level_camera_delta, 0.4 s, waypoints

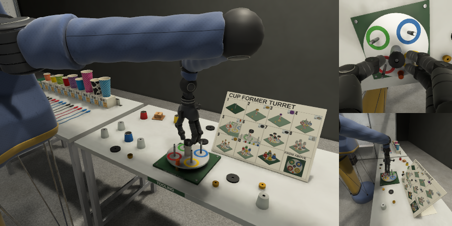R 77 577 1002, 0 100 -1, 65 -1 -76, 42, tips 0 -33 177, 15 32 178, -15 32 178. Base. Camera 710, -1 40 91, 100 2 0

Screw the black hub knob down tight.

R499501497500411501499t500500500i500500499m500500500 B500500500
